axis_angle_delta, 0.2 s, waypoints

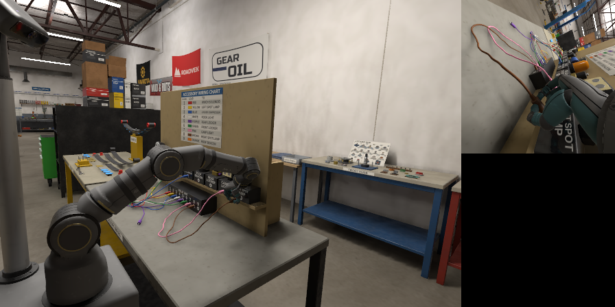R 621 71 1034, 30 11 -95, -8 99 9, 4, tips 15 27 90, 15 49 91, 6 38 52. Base. Camera -11 -659 1383, 63 76 -15, 77 -64 4

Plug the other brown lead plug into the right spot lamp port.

position: 0.3 -0.1 0.0; rotation: 0.24 -0.93 -0.27 0.2; gripper: 0.0; thumb: 0.1 0.7 -0.3; index: 0.2 -0.7 -0.4; middle: 0.0 0.0 0.0
base: 0.0 0.0 0.0
